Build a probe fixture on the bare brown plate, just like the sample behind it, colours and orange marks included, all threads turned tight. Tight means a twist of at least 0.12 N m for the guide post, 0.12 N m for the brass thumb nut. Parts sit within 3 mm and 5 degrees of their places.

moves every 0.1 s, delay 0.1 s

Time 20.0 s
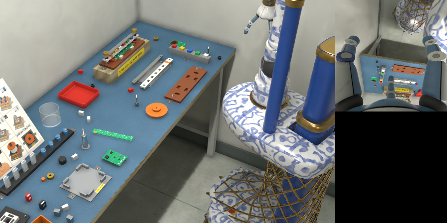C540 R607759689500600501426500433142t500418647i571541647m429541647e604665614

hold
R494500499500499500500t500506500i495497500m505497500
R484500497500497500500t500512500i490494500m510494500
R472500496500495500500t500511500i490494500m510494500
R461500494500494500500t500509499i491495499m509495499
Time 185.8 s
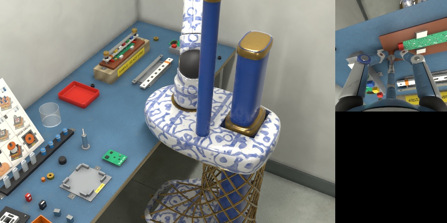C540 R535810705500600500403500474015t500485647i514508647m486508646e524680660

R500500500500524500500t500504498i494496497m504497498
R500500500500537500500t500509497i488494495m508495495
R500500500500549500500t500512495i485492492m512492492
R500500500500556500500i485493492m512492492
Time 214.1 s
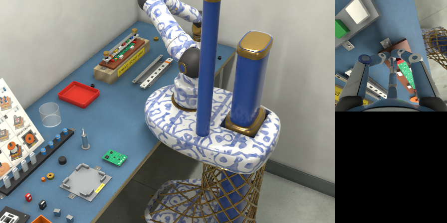C540 R535811705500600500502500400011t500489645i513501645m491512645e482705664

R500499499500509500500t501522486i465498477m520469477
R499499500500509500500t501522486i466499478m520468476
R499499500500509500500t502522486i466500478m520467476
R499499500500508500500t502522485i466501478m520466475
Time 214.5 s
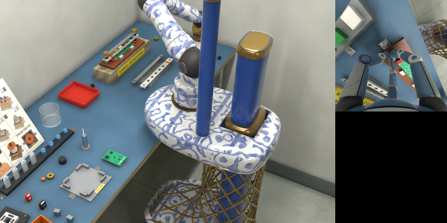C540 R535811705500600500489500401010t500489645i512500644m491512645e481705664

R499499500500508500500t502522485i465502478
R499499500500509500500t502522486m519465475
R499499500500509500500t502522486i465503479m519464475
R498499500500508499500t502522486m519464474
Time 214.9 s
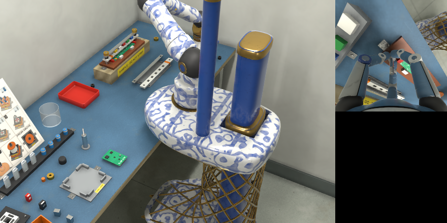C540 R536811705500600500476500403010t500489645i512500644m490512645e481706664

R498499500500505500500t502522486i465504479
R498499500500503500500t502522486i465505479
Rt502522486i464506478
Rt503522486
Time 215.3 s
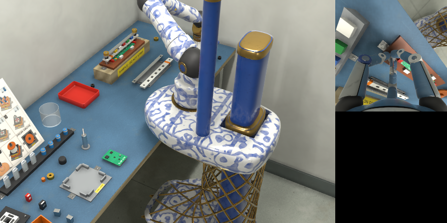C540 R536811705500600500472500404010t500489645i512500644m490512645e481706664

Rt502517490i471503484m517471481
Rt501506497i490499496m507491495
Rt500499500i501500500m499500500
Rt500499500i501501500
Rt500499499i500502499m497500500
Rt500498499i500503499m497500500
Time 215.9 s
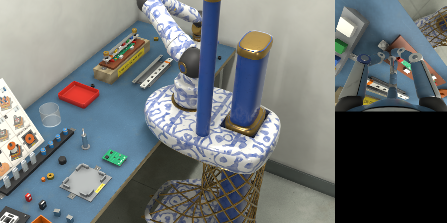C540 R535811705500600500471500404015t500486645i515499645m490514646e480706663

Rt500495500i503506500m495501500
Rt500494501i505507501m494499501
Ri505508502m495498501
Rt500497501i502507501m497497501
